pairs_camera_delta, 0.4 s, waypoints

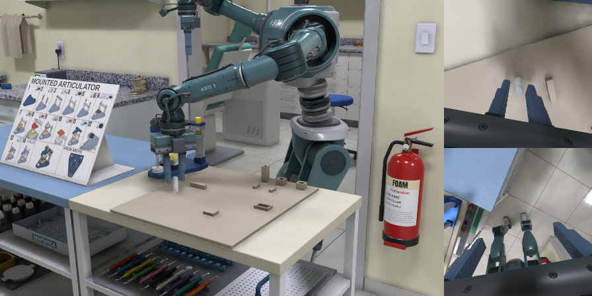R -119 -346 1799, 2 96 26, -8 -26 96, 110. L -123 76 1334, 2 96 26, 91 -12 39, 27. Base. Camera 1332, -2 -96 -26

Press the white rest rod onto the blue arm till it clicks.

R: position x=+0 y=+0 z=+0 | L: position x=+1 y=+9 z=+3
